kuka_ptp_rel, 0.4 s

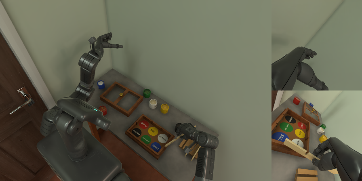R joints 42 42 -28 97 85 -75 -45, 498 -189 92, 10 14 -98, 28 94 17, 1, tips 15 39 124, 24 55 125, 6 55 125, -9 40 59, -21 39 53. L joints 62 28 -6 129 2 -106 102, 514 320 486, 95 -26 -18, -27 -96 -4, 96, tips 15 12 123, 21 -106 124, 4 -106 125, -13 -107 122, -28 -104 102. Torso joints 257. Camera -45 -315 1072, 49 42 -76, 66 -75 1

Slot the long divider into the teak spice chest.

R: PTP_REL {A1 -9.59, A2 1.08, A3 1.87, A4 15.54, A5 -16.45, A6 11.83, A7 22.51}
R: GRIP(0.4)
R: SET_index({index_x -0.2, index_y -1.2, index_z -0.4})
R: SET_ring({ring_x 0.1, ring_y 0.4, ring_z -0.9})
R: SET_little({little_x -0.5, little_y 1.0, little_z -1.1})
L: PTP_REL {A1 -0.02, A2 -0.01, A3 -0.03, A4 -0.07, A5 -0.02, A6 0.07, A7 0.01}
